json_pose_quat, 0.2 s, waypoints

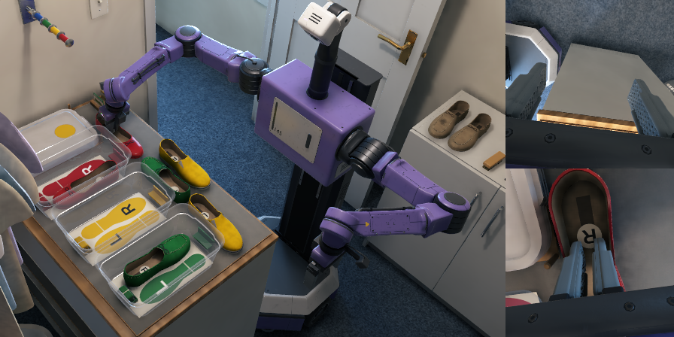R 446 -548 849, 0 -25 -97, -100 -1 0, 13. L 418 378 980, 0 0 -100, 100 0 0, 94. Base. Camera 1214 729 2204, -54 -43 -72, -71 70 11
{"right": {"position": [0.446, -0.548, 0.849], "rotation": [0.090, 0.706, -0.697, 0.090], "gripper": 0.013}, "left": {"position": [0.418, 0.378, 0.980], "rotation": [0.000, 0.708, 0.707, 0.000], "gripper": 0.094}, "base": [0.000, 0.000, 0.000]}

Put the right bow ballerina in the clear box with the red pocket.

{"right": {"position": [0.446, -0.548, 0.848], "rotation": [0.090, 0.703, -0.700, 0.089], "gripper": 0.040}, "left": {"position": [0.418, 0.379, 0.980]}}
